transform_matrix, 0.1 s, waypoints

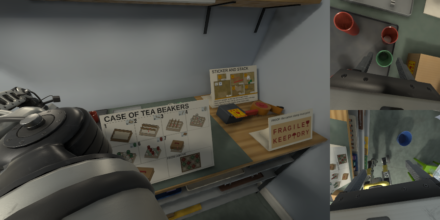R 358 -186 403, 0 0 -100, 0 -100 0, 110. L -31 706 97, 37 -16 -91, -39 -92 0, 66. Base. Head 52 36. Camera 94 69 523, 49 63 -59, 79 -61 0
right matrix: 1.000 0.000 0.000 0.358 0.000 -1.000 0.000 -0.186 0.000 0.000 -1.000 0.403; gripper: 0.110
left matrix: 0.844 -0.385 0.374 -0.031 -0.352 -0.923 -0.156 0.706 0.405 0.000 -0.914 0.097; gripper: 0.066
base: 0.000 0.000 0.000
head: 0.909 0.636

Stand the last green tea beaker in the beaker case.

left matrix: 0.844 -0.385 0.374 -0.031 -0.352 -0.923 -0.156 0.706 0.406 -0.001 -0.914 0.074
head: 0.904 0.635
